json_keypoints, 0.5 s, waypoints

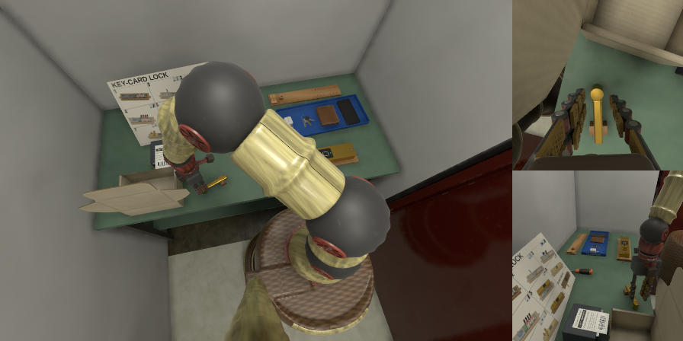R 363 360 86, -1 0 -100, 93 37 -1, 38. Base. Camera 33 187 942, 38 -7 -92, -17 -99 0
{"arm": {"points": [364.0, 360.0, 206.1, 336.1, 349.1, 86.3, 390.3, 370.8, 86.0]}, "base": [0.0, 0.0, 0.000]}

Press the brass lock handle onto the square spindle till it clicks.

{"arm": {"points": [363.4, 358.6, 150.9, 335.5, 347.8, 31.1, 389.8, 369.4, 30.8]}}
